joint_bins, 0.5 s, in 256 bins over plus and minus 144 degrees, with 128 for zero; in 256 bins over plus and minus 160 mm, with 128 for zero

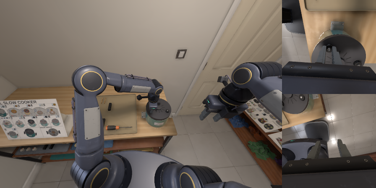R joints -6 -15 5 106 -18 92 11, 282 -264 1222, 0 0 -100, 0 -100 0, 48. L joints -23 43 17 94 -32 61 151, 425 -26 1023, 0 0 -100, 100 8 0, 16. Torso joints 580. Base. Camera 51 8 1593, 67 8 -74, 11 -99 0

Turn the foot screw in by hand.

128 128 128 128 128 128 128 110 128 128 128 128 128 128 127 0 128 128 128 128
